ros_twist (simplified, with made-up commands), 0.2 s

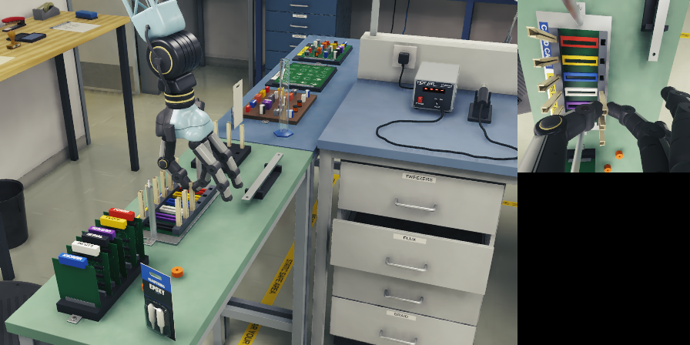R 544 -318 837, 5 -5 -100, 75 -65 7, 0, tips 0 -12 174, 30 94 176, 0 12 177, -30 95 176. Camera 258 -1472 1470, 32 83 -46, 93 -36 0

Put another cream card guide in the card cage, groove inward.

twist: {linear: {x: 0.004, y: 0.004, z: -0.025}, angular: {x: 0.00, y: 0.00, z: 0.00}}
gripper: {position: 0.000}
thumb: {thumb_x: 0.000, thumb_y: 0.006, thumb_z: -0.006}
index: {index_x: 0.000, index_y: 0.000, index_z: 0.000}
middle: {middle_x: 0.000, middle_y: 0.000, middle_z: 0.000}
ring: {ring_x: 0.000, ring_y: 0.000, ring_z: 0.000}
